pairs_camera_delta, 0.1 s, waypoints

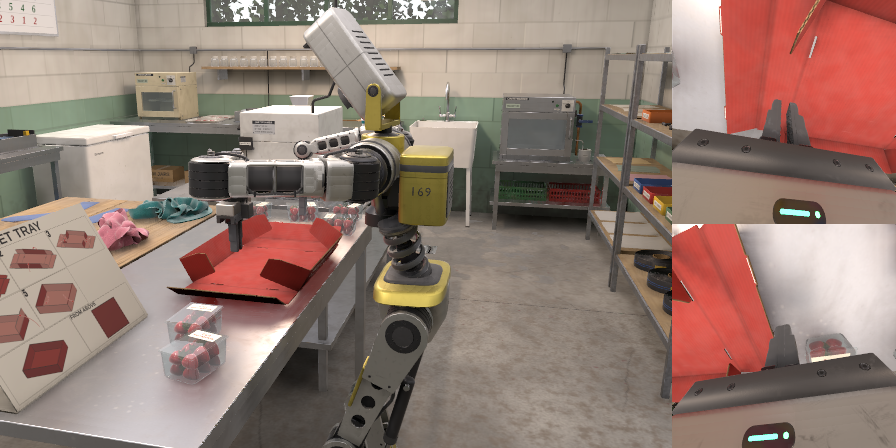R -112 -41 2086, -3 99 15, 26 -14 96, 0. L -250 55 1557, 1 96 28, 25 -28 93, 10. Base. Camera 586, 0 -97 -26

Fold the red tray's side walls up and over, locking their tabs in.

R: position x=+1 y=+6 z=+2 rotation rx=+0.6 ry=-0.3 rz=-0.4 | L: position x=-9 y=+10 z=-35 rotation rx=-1.3 ry=-0.7 rz=-0.2 grip=+1 | base forward=+0 left=+0 turn_left=+0.0
